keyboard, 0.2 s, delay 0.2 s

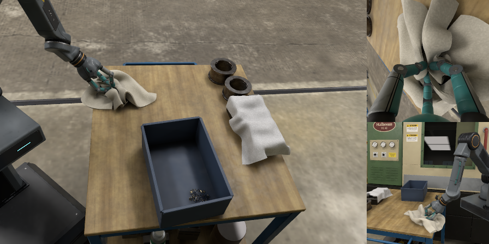R -212 795 858, 65 76 3, -76 65 -4, 9, tips 0 -10 145, 9 7 144, -13 7 141. Camera 1641, 8 75 65, 99 -11 0

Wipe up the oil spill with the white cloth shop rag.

> d34 s3 z19
